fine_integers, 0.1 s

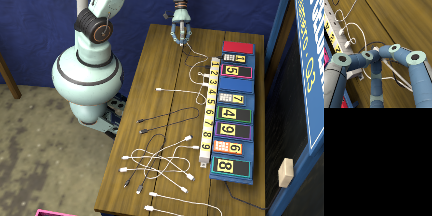R 356 53 97, -9 -70 -71, 6 70 -71, 4, tips 0 -6 143, 12 3 145, -12 3 145. Base. Camera 81 -1226 1232, 8 61 -78, 99 -15 -1
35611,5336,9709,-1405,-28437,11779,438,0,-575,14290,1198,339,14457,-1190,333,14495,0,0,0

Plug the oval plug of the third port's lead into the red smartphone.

37884,4892,9921,2063,-29237,12157,0,0,-496,14248,378,231,14068,-348,203,14091,3,0,0
